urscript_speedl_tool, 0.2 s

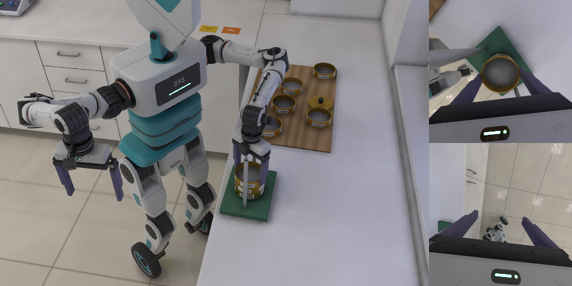R -345 913 797, 0 100 0, -99 0 15, 128. L 94 1150 1083, 0 100 0, 72 0 -70, 104. Base. Camera 1265, -2 68 73, 100 3 0

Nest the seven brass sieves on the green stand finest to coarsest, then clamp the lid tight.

speedl(in_tool([0.000, 0.000, 0.000, 0.00, 0.00, 0.00]), a=5) # right
rq_move(0) # right
speedl(in_tool([0.001, 0.000, 0.006, 0.00, 0.00, 0.00]), a=5) # left
rq_move(69) # left
set_base([0.000, 0.000, 0.00])
